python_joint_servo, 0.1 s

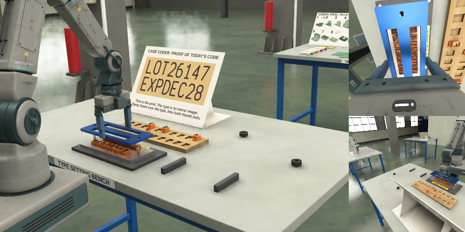R joints -15 20 -17 127 9 34 93, 446 -3 84, 0 -1 -100, 98 -21 0, 100. Torso joints 540. Base. Camera -609 -857 535, 82 49 -29, 50 -86 -5
arm.servo_j([-0.264, 0.345, -0.305, 2.222, 0.164, 0.593, 1.618])
arm.gripper.move(0.100)
torso.move(0.540)
base.move(0.000, 0.000, 0.000)

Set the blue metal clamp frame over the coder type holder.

arm.servo_j([-0.267, 0.359, -0.294, 2.224, 0.175, 0.576, 1.621])
arm.gripper.move(0.089)
